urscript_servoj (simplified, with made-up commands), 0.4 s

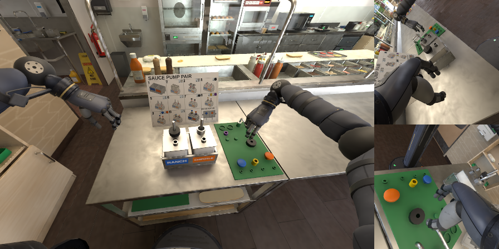R joints 82 40 -84 55 118 -105 -116, 553 -297 103, 0 1 -100, -69 72 1, 58, tips 15 10 125, 23 83 126, 7 83 126, -10 40 66, -21 39 59. L joints 98 76 -85 102 126 -82 -57, 441 322 232, -1 0 -100, -10 100 0, 44, tips 15 -17 124, 23 -76 126, 6 -77 125, -10 -40 66, -21 -39 59. Torso joints 648. Base. Camera 132 5 562, 71 4 -71, 6 -100 0
right: servoj([1.4280, 0.7057, -1.4575, 0.9651, 2.0573, -1.8293, -2.0191])
right: rq_move(102)
right: set_thumb([0.015, 0.010, 0.125])
right: set_index([0.023, 0.083, 0.126])
right: set_middle([0.007, 0.083, 0.126])
right: set_ring([-0.010, 0.040, 0.066])
right: set_little([-0.021, 0.039, 0.059])
left: servoj([1.7075, 1.3349, -1.4892, 1.7770, 2.1937, -1.4317, -1.0014])
left: rq_move(138)
left: set_thumb([0.015, -0.017, 0.124])
left: set_index([0.023, -0.076, 0.126])
left: set_middle([0.006, -0.077, 0.125])
left: set_ring([-0.010, -0.040, 0.066])
left: set_little([-0.021, -0.039, 0.059])
set_torso([0.648])
set_base([0.000, 0.000, 0.0000])

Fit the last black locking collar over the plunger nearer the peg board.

right: servoj([1.3666, 0.6477, -1.4821, 0.8229, 1.9758, -1.8444, -2.2214])
right: rq_move(101)
right: set_middle([0.007, 0.084, 0.126])
left: servoj([1.7079, 1.3351, -1.4891, 1.7779, 2.1940, -1.4320, -1.0007])
left: set_ring([-0.010, -0.040, 0.065])
set_base([0.000, 0.000, -0.0001])
